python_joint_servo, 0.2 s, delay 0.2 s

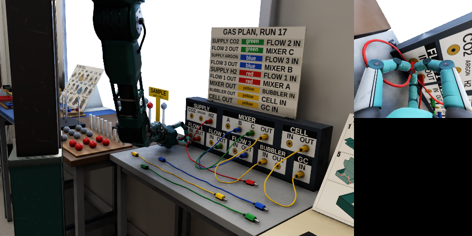R joints -62 18 64 -11 -20 77, 455 483 46, 92 36 -12, 36 -72 59, 11, tips 0 -15 136, 10 6 136, -13 8 136. Torso joints 725. Base. Camera -50 -882 456, 31 93 -22, 95 -31 3
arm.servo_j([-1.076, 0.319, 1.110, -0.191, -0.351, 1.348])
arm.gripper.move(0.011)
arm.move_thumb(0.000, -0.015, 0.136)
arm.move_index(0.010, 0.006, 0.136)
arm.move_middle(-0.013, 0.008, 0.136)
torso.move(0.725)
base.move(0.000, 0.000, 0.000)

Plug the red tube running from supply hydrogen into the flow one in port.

arm.servo_j([-1.064, 0.344, 1.060, -0.167, -0.327, 1.321])
arm.gripper.move(0.000)
arm.move_thumb(0.000, 0.003, 0.123)
arm.move_index(-0.012, -0.007, 0.114)
arm.move_middle(0.011, -0.006, 0.115)
